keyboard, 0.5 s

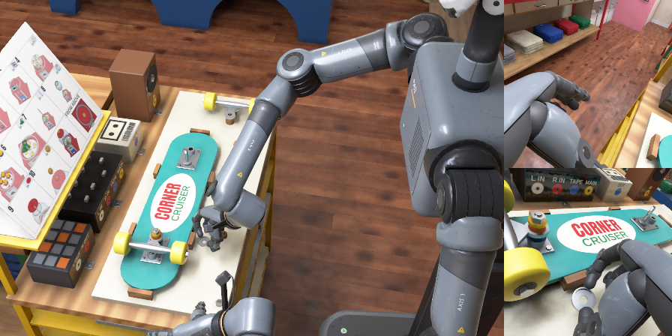R -104 1251 947, -21 96 -16, -46 5 88, 12, tips 17 26 108, 26 64 109, 6 44 67, -13 42 60. L -142 1148 655, -35 69 63, 80 -14 59, 96, tips 17 13 122, 29 -106 123, 6 -107 125, -18 -107 121. Camera 1313, 1 72 69, 100 -1 0

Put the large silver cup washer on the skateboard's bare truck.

R> a16 r26 w110 x12 thumb 0 1 0 index 0 -1 -1 middle 0 1 -3 ring 0 1 -3
